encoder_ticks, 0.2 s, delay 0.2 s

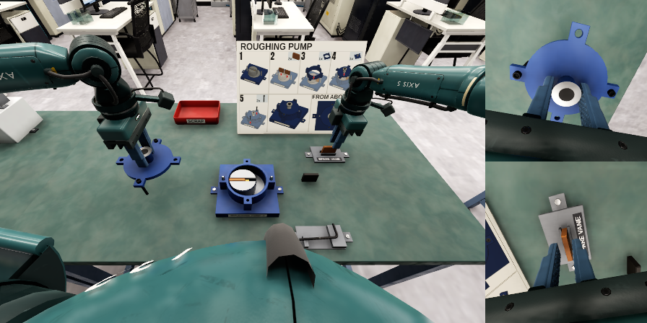R joints 97 21 -121 57 -68 70 -70, 602 -197 62, 1 0 -100, -99 -17 -1, 18. L joints 116 67 -115 121 -82 85 -30, 376 289 151, -2 0 -100, -99 -16 2, 34. Torso joints 422. Base. Head 10 49. Camera 107 13 487, 65 11 -75, 17 -99 0
3151,2287,674,2694,1272,2847,1256,18,3363,2816,739,3424,1119,3011,1710,34,422,0,0,2048,2159,2603

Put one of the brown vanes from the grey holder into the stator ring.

3123,2280,672,2679,1264,2826,1254,18,3366,2816,741,3425,1121,3014,1711,0,422,0,0,2048,2159,2602
